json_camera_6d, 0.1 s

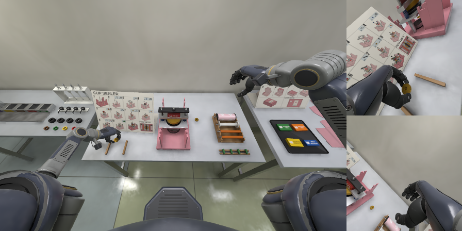R 270 -117 491, -6 40 91, -25 -89 37, 49, tips 15 15 124, 21 79 126, 4 79 126, -12 79 122, -27 81 109. L -388 162 779, 0 61 79, -62 62 -48, 22, tips 15 -28 124, 24 -64 126, 6 -64 125, -10 -41 58, -22 -41 53. Base. Head 0 52. Camera 1511, 0 -61 -79
{"right": {"position": [0.270, -0.117, 0.491], "rotation": [-0.966, 0.203, -0.157, -0.249, -0.893, 0.374], "gripper": 0.049, "thumb": [0.015, 0.015, 0.124], "index": [0.021, 0.079, 0.126], "middle": [0.004, 0.079, 0.126], "ring": [-0.012, 0.079, 0.122], "little": [-0.027, 0.081, 0.109]}, "left": {"position": [-0.388, 0.162, 0.779], "rotation": [0.787, 0.490, -0.375, -0.617, 0.622, -0.483], "gripper": 0.022, "thumb": [0.015, -0.028, 0.124], "index": [0.024, -0.064, 0.126], "middle": [0.006, -0.064, 0.125], "ring": [-0.010, -0.041, 0.058], "little": [-0.022, -0.041, 0.053]}, "base": [0.000, 0.000, 0.000], "head": [0.000, 0.908]}

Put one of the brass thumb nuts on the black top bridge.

{"right": {"position": [0.270, -0.116, 0.490], "rotation": [-0.966, 0.203, -0.157, -0.248, -0.894, 0.374], "gripper": 0.049, "thumb": [0.015, 0.015, 0.124], "index": [0.021, 0.079, 0.126], "middle": [0.004, 0.079, 0.126], "ring": [-0.012, 0.080, 0.122], "little": [-0.027, 0.081, 0.109]}, "left": {"position": [-0.363, 0.131, 0.752], "rotation": [0.881, 0.376, -0.287, -0.473, 0.695, -0.541], "gripper": 0.007, "thumb": [0.017, -0.041, 0.120], "index": [0.023, -0.057, 0.123], "middle": [0.006, -0.058, 0.123], "ring": [-0.010, -0.042, 0.057], "little": [-0.021, -0.041, 0.051]}, "base": [0.000, 0.000, 0.000], "head": [-0.003, 0.906]}
